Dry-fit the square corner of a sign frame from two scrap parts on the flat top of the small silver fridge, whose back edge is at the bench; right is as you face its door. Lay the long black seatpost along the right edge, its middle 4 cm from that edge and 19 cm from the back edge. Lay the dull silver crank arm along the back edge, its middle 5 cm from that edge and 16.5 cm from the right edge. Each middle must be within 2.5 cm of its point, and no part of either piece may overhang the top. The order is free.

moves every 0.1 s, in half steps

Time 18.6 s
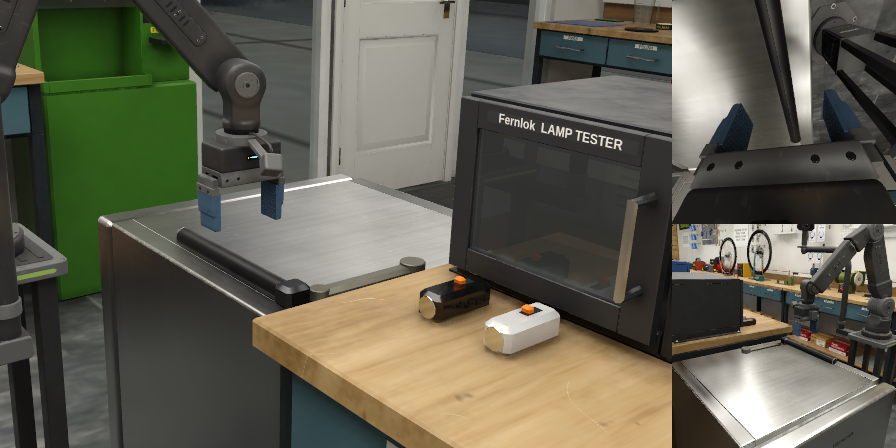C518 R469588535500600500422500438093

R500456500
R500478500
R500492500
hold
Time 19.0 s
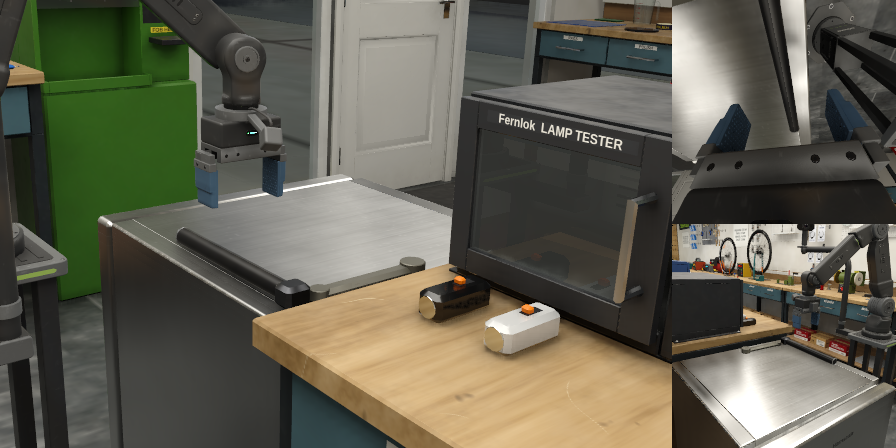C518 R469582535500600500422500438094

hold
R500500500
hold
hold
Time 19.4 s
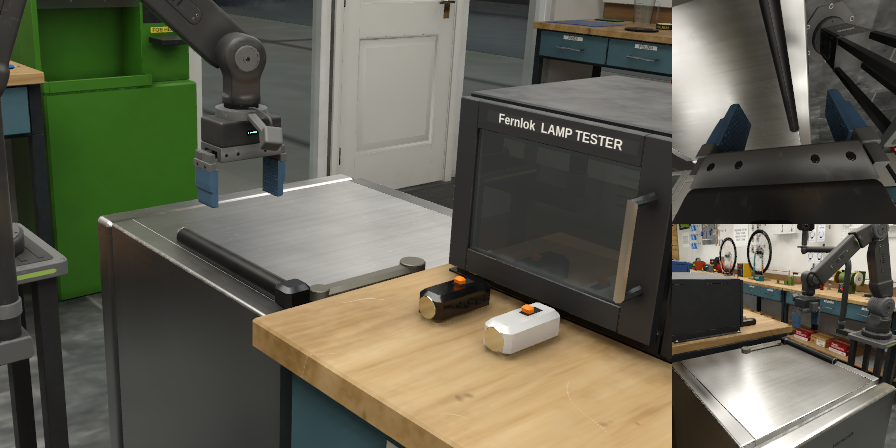C518 R469582535500600500422500438094

hold
hold
hold
hold
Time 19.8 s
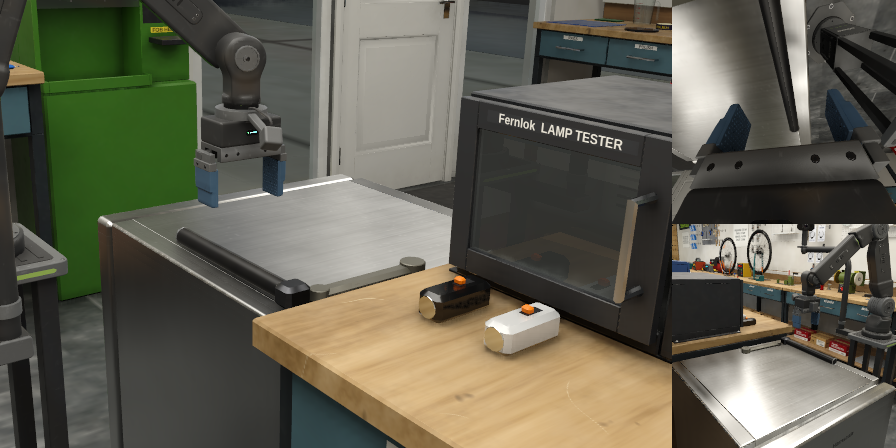C518 R469582535500600500422500438094

done
